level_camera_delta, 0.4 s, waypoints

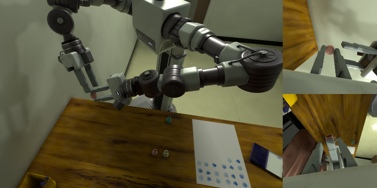R -173 403 366, 30 85 -42, 20 38 90, 44. L -174 429 356, -93 35 6, -30 -86 42, 25. Camera 671, 1 76 65, 100 -2 0

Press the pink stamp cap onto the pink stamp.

R511532483500500501500 L500499500500500500495
